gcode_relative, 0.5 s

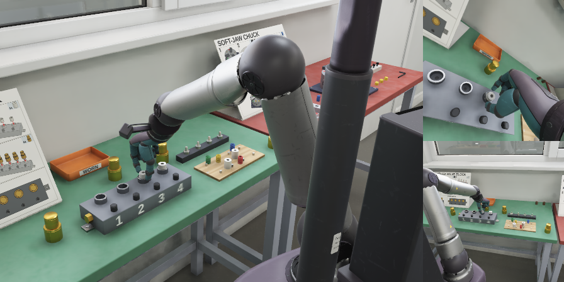R 527 180 66, -1 1 -100, 99 13 0, 19, tips 15 23 124, 15 71 125, 7 44 68, -10 40 60, -21 40 54. Base. Camera -397 541 644, 77 -47 -44, -51 -86 2

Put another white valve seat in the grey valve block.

G91 G1 X0.3 Y-16.5 Z22.1 A-0.1 B0.1 C-1.3 S19.3
M100 (index) -0.5 -1.1 0.0
M100 (middle) -0.2 -0.1 3.0
M100 (ring) 0.1 -0.1 3.0
M100 (little) -0.5 0.1 2.1
